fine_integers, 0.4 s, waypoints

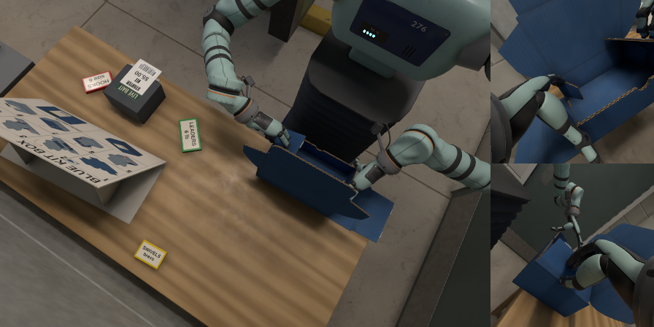R 380 -103 951, 1 37 -93, 2 93 37, 24, tips 12 21 105, 18 58 105, 4 58 105. L 363 95 910, 8 -38 -92, -100 1 -9, 81, tips 12 31 89, 18 -110 90, 4 -111 91. Base. Camera 699 -34 1732, -27 -13 -95, -54 84 4
37967,-10294,95131,390,30819,5975,2364,1237,2131,10468,1789,5752,10497,354,5757,10500,36305,9478,90985,20140,-20700,4991,8060,1183,3131,8897,1817,-10997,8963,365,-11075,9060,0,0,0

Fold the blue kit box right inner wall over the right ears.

38548,-9856,94102,510,31318,1674,2388,1223,2145,10505,1791,5860,10590,352,5746,10503,36410,9561,90297,20117,-20548,4584,8060,1183,3131,8797,1222,-10099,9464,388,-11234,8978,18,-3,-2
